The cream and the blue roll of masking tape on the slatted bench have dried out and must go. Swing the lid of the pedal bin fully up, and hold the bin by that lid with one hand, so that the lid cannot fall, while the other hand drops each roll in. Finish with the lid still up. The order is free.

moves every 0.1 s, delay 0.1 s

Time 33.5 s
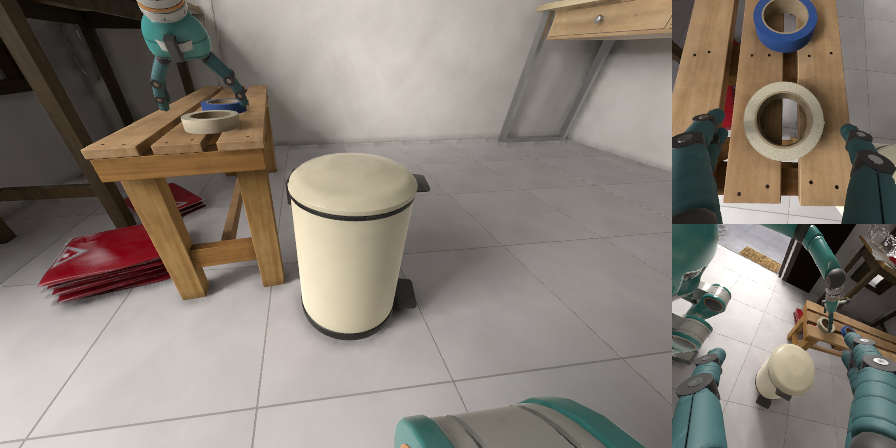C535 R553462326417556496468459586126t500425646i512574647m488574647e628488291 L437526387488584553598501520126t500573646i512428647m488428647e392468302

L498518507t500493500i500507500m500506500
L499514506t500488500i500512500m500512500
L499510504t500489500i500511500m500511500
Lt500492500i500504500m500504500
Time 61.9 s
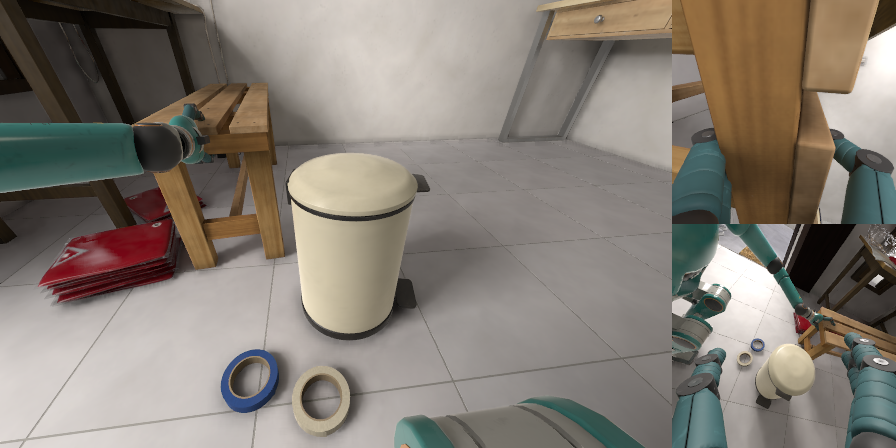C535 R553462326417556496468459586126t500425646i512574647m488574647e629488291 L421547405484519597497402518042t500539645i512479644m488480645e397518285

L495491527
L494491527
L494491527
L494491527
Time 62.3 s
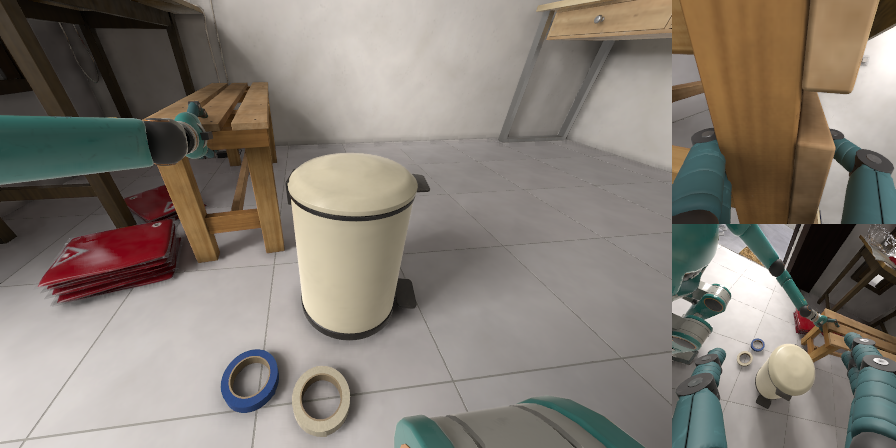C535 R553462326417556496468459586126t500425646i512574647m488574647e628488291 L420547412484518597497402518042t500539645i512480644m488480645e401517289

L494491527
L494491526
L494491526
L495491525
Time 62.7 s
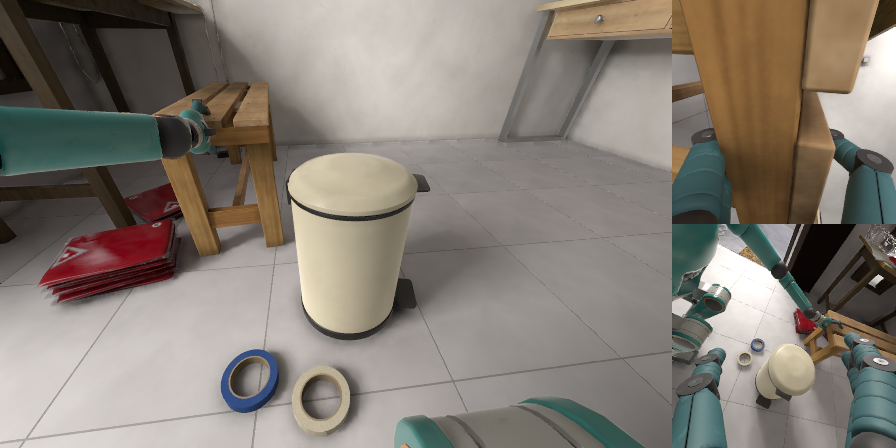C535 R553462326417556496468459586126t500425646i512574647m488574647e629488291 L418547420484518597497402518042t500539645i512480644m488480645e409515296

L495491524
L496490522
L496491520
L497490519497501500500
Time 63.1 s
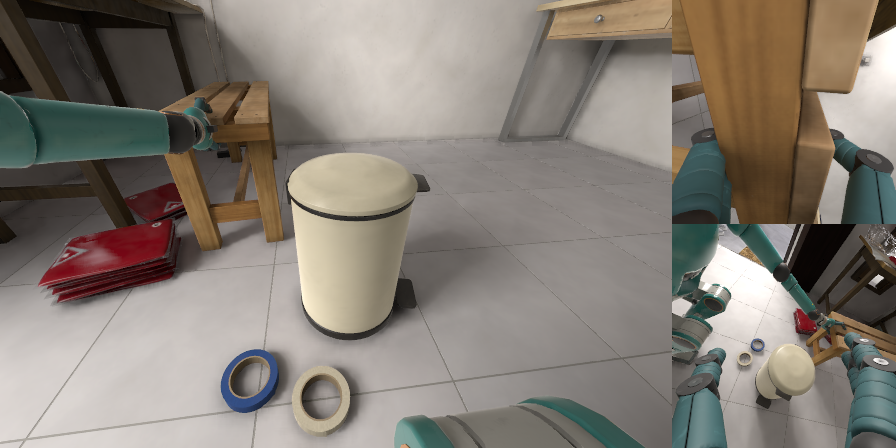C535 R553462326417556496468459586126t500425646i512574647m488574647e629488291 L417546426484518597497402518042t500539645i512479644m488480645e415513300

L496491519
L496491520
L497491518
L498491515
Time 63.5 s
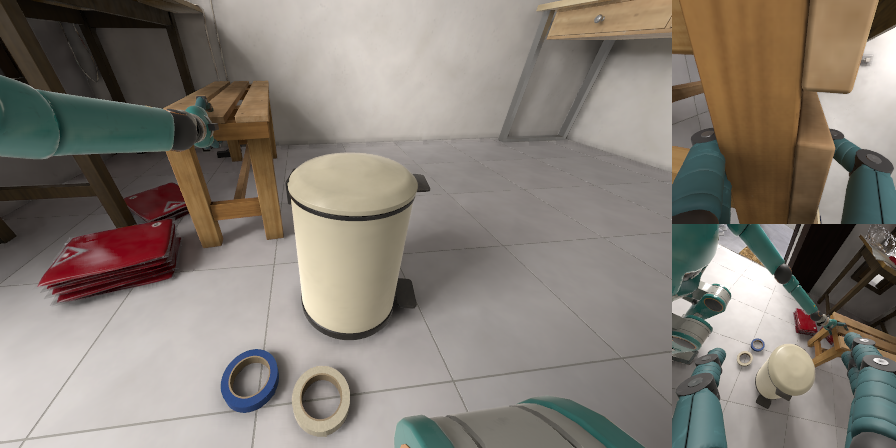C535 R553462326417556496468459586126t500425646i512574647m488574647e629488291 L416546430484518597497402518042t500539645i512479644m488480644e420510303

L497492514t500483497i500509499m500510498
L498495510t500494500i500503500m500503500
L499499507t500501500i500499500m500499500
L499503505t500502500i500498500m500498500
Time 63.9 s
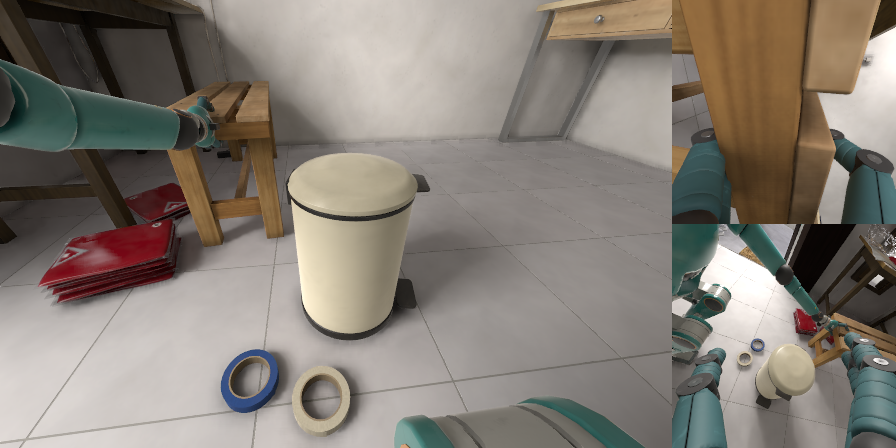C535 R553462326417556496468459586126t500425646i512574647m488574647e629488291 L416547431484518597496402518044t500540645i512479644m488479645e424509305

L500506503t500499500i500500499m500500499
Lt500499500i500499500m500499500
L500504501t500503500i500490501m500490501
Lt500513500i500473502m500476502
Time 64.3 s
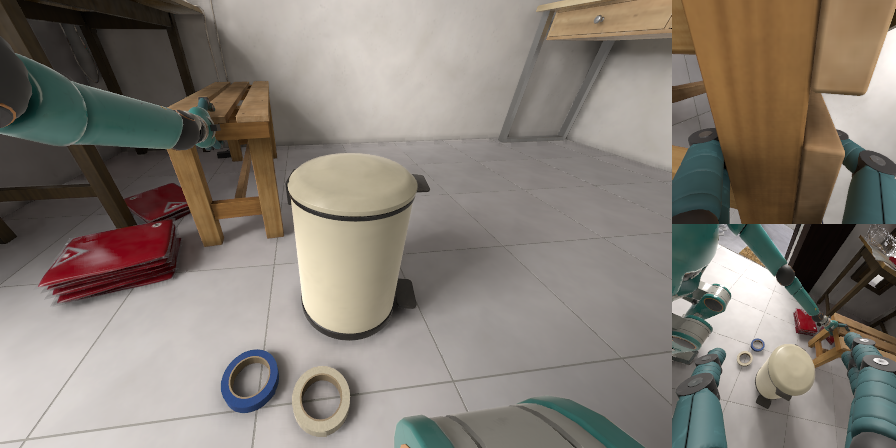C535 R553462326417556496468459586126t500425646i512574647m488574647e628488291 L416548432484519597497402519050t500545645i512477644m488477645e427507307

L500503500t500518500i500470502m500472502
Lt500517499i500480501
Lt500504500
Lt500495500
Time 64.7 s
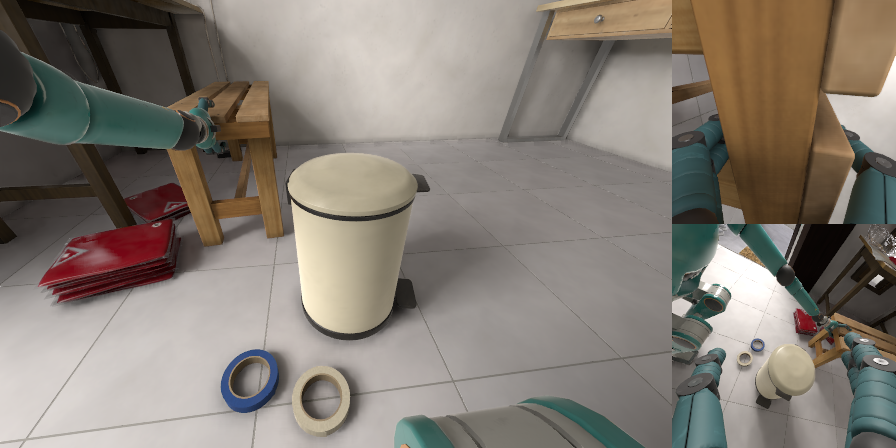C535 R553462326417556496468459586126t500425646i512574647m488574647e628488291 L416549432485520597497402520097t500563645i512448646m488450647e427507307

Lt500491501m500498500
hold
hold
hold
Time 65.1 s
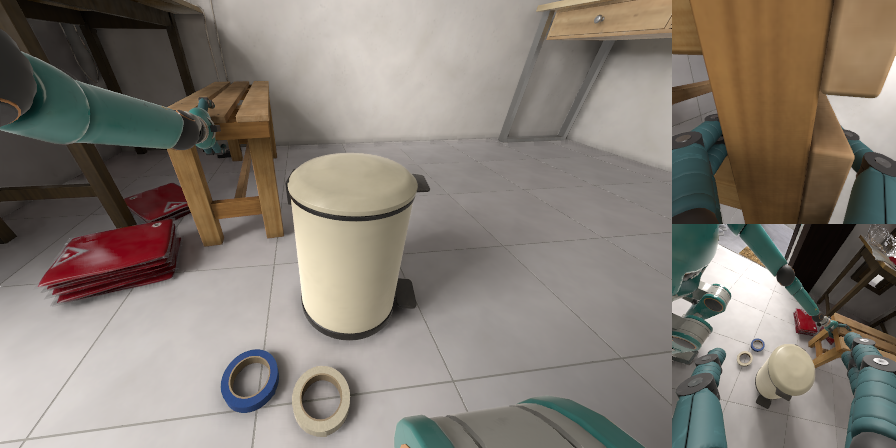C535 R553462326417556496468459586126t500425646i512574647m488574647e628488291 L416549432485520597497402520090t500555646i512448646m488448647e427507307

R500507502499501500500t500504500i500496500m500496500 L502500494
R501513504498503500500t500504501i500497501m500497501 L502499488
R501519506498504499500t500501500i500499500m500499500 L500500481
R502530509497507499500t500504501i500497501m500497501 L503498473e464521472
